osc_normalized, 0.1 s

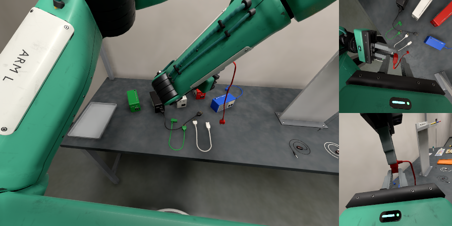R 571 -107 383, 69 -72 -1, -72 -69 -14, 18. L 580 -122 422, -12 20 -97, 69 -68 -23, 32. Camera 135 9 611, 67 7 -74, 11 -99 0

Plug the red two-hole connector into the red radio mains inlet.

[0.000, -0.002, 0.000, 0.000, 0.000, 0.000, 0.99, -0.002, 0.003, -0.010, 0.000, 0.000, 0.000, 0.42]
